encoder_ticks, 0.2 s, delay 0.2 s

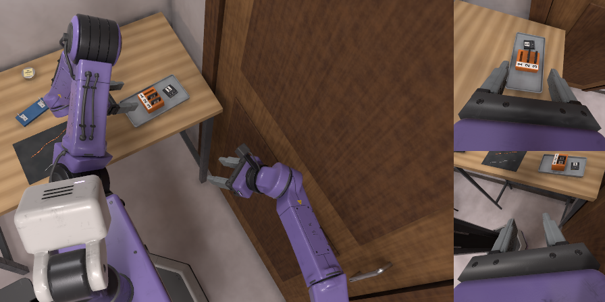R joints 95 11 81 90 120 59 -76, 380 178 1003, -38 64 -67, 87 50 -1, 50. L joints 143 32 -70 132 133 -87 41, 272 545 915, 79 7 -61, 9 -100 -1, 75. Torso joints 750. Camera 139 -111 2002, 26 30 -92, 86 -50 8
3133,2173,2968,3067,3415,2721,1188,50,3676,2415,1256,3550,3564,1061,2513,75,750

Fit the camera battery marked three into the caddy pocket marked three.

done
